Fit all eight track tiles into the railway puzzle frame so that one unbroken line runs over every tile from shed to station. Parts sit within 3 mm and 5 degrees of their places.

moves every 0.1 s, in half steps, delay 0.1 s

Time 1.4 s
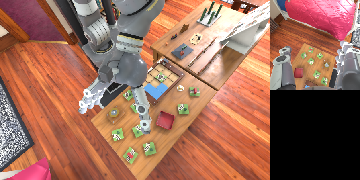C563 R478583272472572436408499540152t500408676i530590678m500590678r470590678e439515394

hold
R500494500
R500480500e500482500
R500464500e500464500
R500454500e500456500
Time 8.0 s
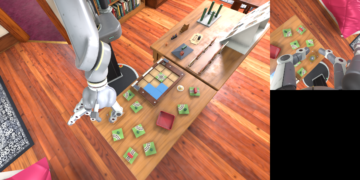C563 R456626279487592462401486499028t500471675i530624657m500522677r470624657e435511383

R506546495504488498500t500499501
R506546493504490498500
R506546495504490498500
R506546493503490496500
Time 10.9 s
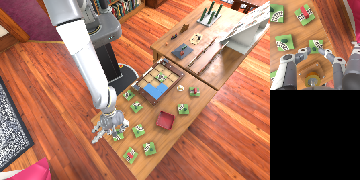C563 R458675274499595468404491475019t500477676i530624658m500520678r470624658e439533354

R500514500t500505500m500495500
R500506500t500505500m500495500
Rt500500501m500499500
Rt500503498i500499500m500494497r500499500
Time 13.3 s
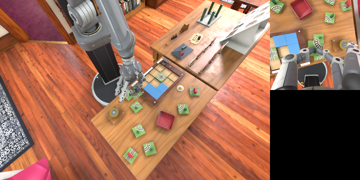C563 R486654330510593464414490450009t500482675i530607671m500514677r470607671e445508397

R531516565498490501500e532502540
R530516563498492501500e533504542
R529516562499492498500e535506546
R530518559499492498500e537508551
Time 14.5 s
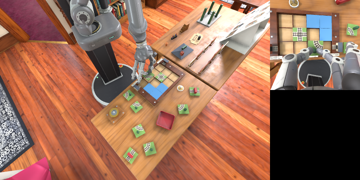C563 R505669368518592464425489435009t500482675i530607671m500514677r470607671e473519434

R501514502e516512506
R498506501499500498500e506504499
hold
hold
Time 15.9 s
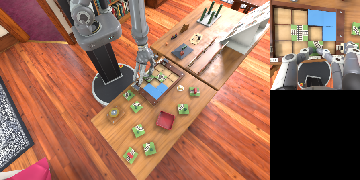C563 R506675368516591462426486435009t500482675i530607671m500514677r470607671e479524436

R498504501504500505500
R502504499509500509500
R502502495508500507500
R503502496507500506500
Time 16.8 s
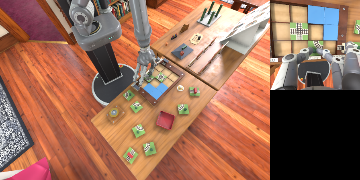C563 R506676367511594468426486434009t500482675i530607671m500514677r470607671e477521424

Rt500499500m500501500
R498498501t500498500m500502500
R498496501t500496500m500503500
R500492500t500496500m500504500
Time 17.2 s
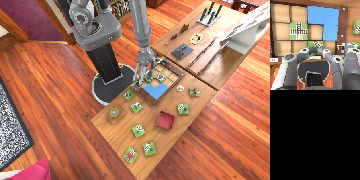C563 R506676367511594468426486434012t500481675i530607671m500516678r470607671e476521424

R499484494t500492500i500509494m500508500r500509494
R500476485t500494500i500510493r500510493
R498476463i500509493m500506500r500509493
R499480441500498500500i500508494r500508494
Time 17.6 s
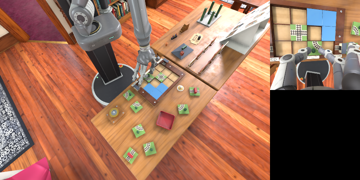C563 R506672365511594468427486434026t500474675i530614666m500523678r470614666e472517419

R498484419501496497500
R495488405i500506495r500506495e481498421
R496490396501498497500i500505496r500505496e482504420
R495494394i500505496r500505496
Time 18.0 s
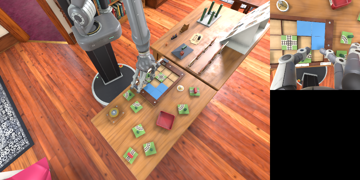C563 R505669346512594468428487432030t500473675i530618663m500526678r470618663e467517403

R494494392499496498500i500505496r500505496
R494496392i500505496r500505496
R497496393501498497500e470518421
R497496393501498497500e468522422
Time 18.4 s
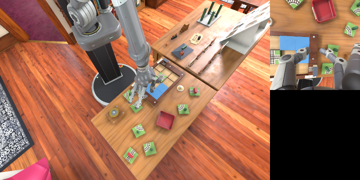C563 R504668325514594468429487431030t500473675i530623659m500526678r470623659e463519388

R495498394499496498500i500502498r500502498e464524424
R495498394498496496500
R495498394
R495498394499498498500
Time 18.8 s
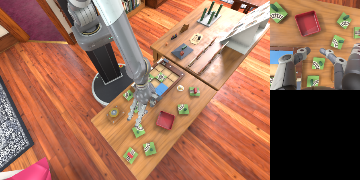C563 R503667299516594469430488429030t500473675i530623659m500526678r470623659e453527367

R497500393501498497500
R497500393500498496500
R495502394498496496500
R496502396
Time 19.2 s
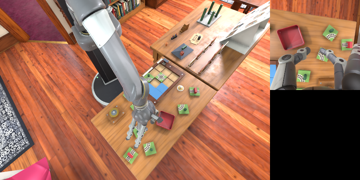C563 R502668275518594470431490428030t500473675i530623659m500526678r470623659e446537353

R496504411499498498500
R497506433499498498500
R497508455
R499508474
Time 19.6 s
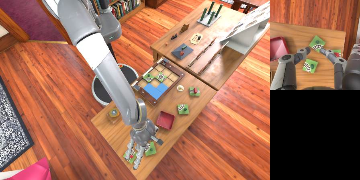C563 R501669257519594471433491427030t500473675i530623659m500526678r470623659e444547345

R500508487
R500504496
R500502500
hold
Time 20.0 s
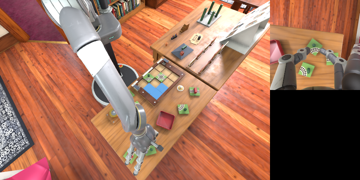C563 R501670254519593470433490427030t500473675i530623659m500526678r470623659e444549344

hold
R506512495t500502500i500502498m500497500r500502498
R511526490t500503500m500496500
R513532490m500496500
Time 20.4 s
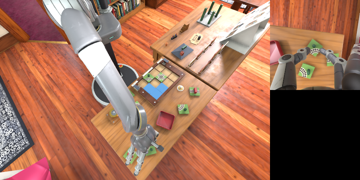C563 R502672254519593470433490427028t500473675i530622659m500525678r470622659e445550343

R511528490t500503500m500496500
R506520495499500498500t500503500m500496500
R504514498t500503501m500496501
Rt500503501m500496501
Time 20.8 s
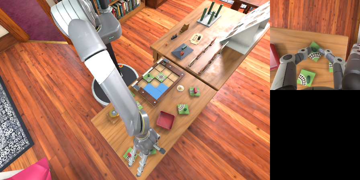C563 R503678252520593470433491427020t500477675i530622660m500520678r470622660e447556341

Rt500504501m500495500
Rt500505500m500494499
Rt500505500m500494500
Rt500502499m500497499
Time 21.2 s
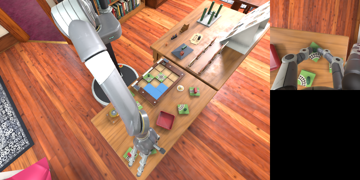C563 R503678252520593470433491427012t500480676i530622660m500516679r470622660e447556341

Rt500506498i500500499m500490496r500500499
R501488502t500510495i500496503m500484492r500496503
R503474507500498500500t500512495i500493506m500482492r500493506
R510462526498496501500t500512495i500493505r500493505
R518464547498492501500i500495504r500495504e498454525
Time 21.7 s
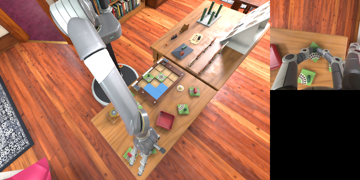C563 R504674253520593470433490426009t500481676i530614666m500514678r470614666e447552343

R529470571498488501500i500496503r500496503e503448534
R533478589499488503500i500494504r500494504e513446542
R539486599499488503500i500497502r500497502
R540490600496486502500
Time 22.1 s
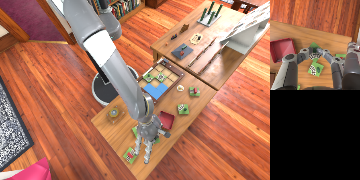C563 R511668270522593470440488421009t500481676i530608670m500514678r470608670e449540352

R537494598496486502500i500499501r500499501
R539496599499488503500
R539498599499488503500
R539498599498488501500i500501500r500501500
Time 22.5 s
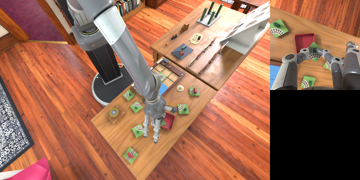C563 R519667289524592469447486416009t500481676i530607671m500514678r470607671e455533361

R538498599498488501500
R539500599498488501500
R539500599498488501500
R539500599499488503500
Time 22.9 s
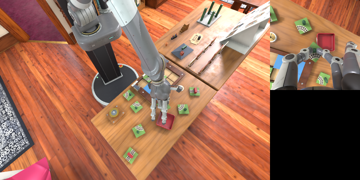C563 R528667311526592470456484412009t500482676i530607671m500514678r470607671e462527374

R539500599497488504500
R539504599496488502500
R538504599498488501500
R539502599498486501500
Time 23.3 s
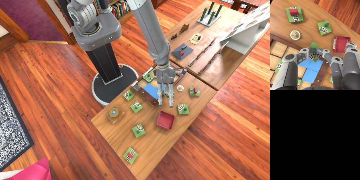C563 R537667333528592471464481408009t500482676i530607671m500514678r470607671e471524389

R539504599496486502500
R539508597496486500500
R531510580497488499500
R522510561498492501500
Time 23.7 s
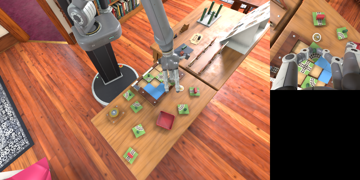C563 R547669357531591472475479405009t500482676i530607671m500514678r470607671e479524409

R513512538
R510514522500498500500
R504510509
R501506502
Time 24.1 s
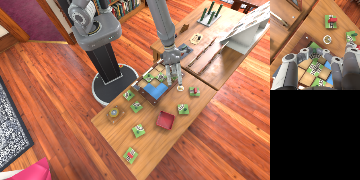C563 R550671365531591472478478405009t500482676i530607671m500514678r470607671e482526413

hold
R500500500
hold
hold
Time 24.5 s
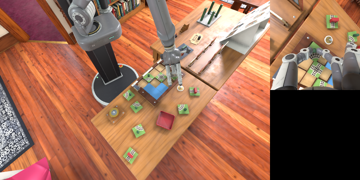C563 R550672365531591472478478405009t500482676i530607671m500514678r470607671e482526413

hold
R499508498503494501500
R501514497504490505500
R500514496
R500512500
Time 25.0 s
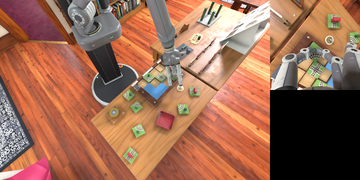C563 R550673365531592475482479404009t500482676i530607671m500514678r470607671e482527409

R501508506502500499500
R500504504
R499504498509500500500
R498506496515500500500
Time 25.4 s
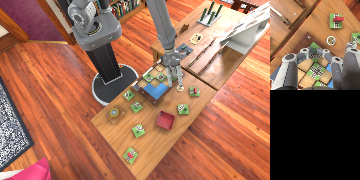C563 R550676365531592476483481403009t500482676i530607671m500514678r470607671e482528404

R498506492515500500500
R500504496512500501500e478506433
R501502497507500501500
R499502498
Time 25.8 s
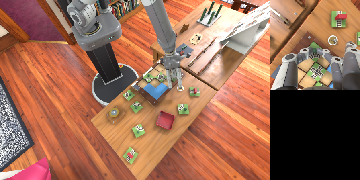C563 R550677364530594485483490402009t500482676i530607671m500514678r470607671e478529392

hold
hold
Rt500506498m500491497
R500498500t500499500i500501500m500499500r500501500
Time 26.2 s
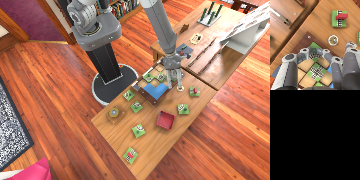C563 R550677364531594486483491402009t500482675i530607671m500514678r470607671e477529391

Rt500498500m500501500
R500498500t500497500m500502500
R500494500t500497500i500501500m500503500r500501500
R500490500t500492500i500505497m500509500r500505497
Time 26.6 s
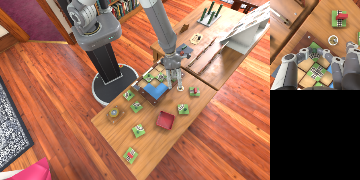C563 R550676364530594486483491402014t500479676i530607671m500516678r470607671e477529391

R501484497t500484500i500511492m500517500r500511492
R504476494t500486500i500511492m500516500r500511492
R515472480500498500500i500510491r500510491
R529474462500496500500i500509493r500509493
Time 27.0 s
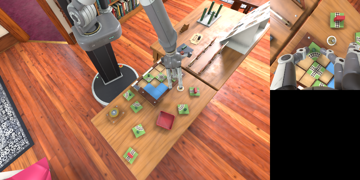C563 R551672363531594486483491402042t500466676i530616665m500532678r470616665e474527390

R544484444500496500500i500505496r500505496
R554492431500496500500i500505496r500508493
R557496425500494500500i500505496r500505496
R556498425499494498500i500504496r500503497
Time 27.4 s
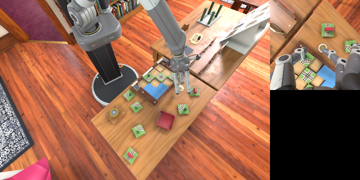C563 R560669352531594486486490402048t500463676i530621661m500534678r470621660e474531382

R546502439
R536502454499498498500
R525502468499498498500
R515504480499498498500
